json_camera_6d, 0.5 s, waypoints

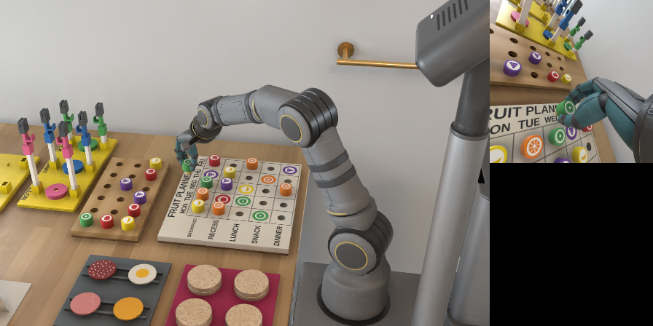R -138 1 1596, 0 83 56, -59 -45 67, 23, tips 13 22 104, 21 58 105, 6 58 105. Base. Camera 984, -1 -83 -56
{"arm": {"position": [-0.138, 0.001, 1.596], "rotation": [-0.805, 0.332, -0.492, -0.593, -0.450, 0.667], "gripper": 0.023, "thumb": [0.013, 0.022, 0.104], "index": [0.021, 0.058, 0.105], "middle": [0.006, 0.058, 0.105]}, "base": [0.000, 0.000, 0.000]}

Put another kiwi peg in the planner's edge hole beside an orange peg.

{"arm": {"position": [0.069, -0.007, 1.611], "rotation": [-0.816, 0.328, -0.476, -0.578, -0.454, 0.678], "gripper": 0.009, "thumb": [0.014, 0.035, 0.101], "index": [0.020, 0.051, 0.103], "middle": [0.006, 0.051, 0.103]}, "base": [0.000, 0.000, 0.000]}
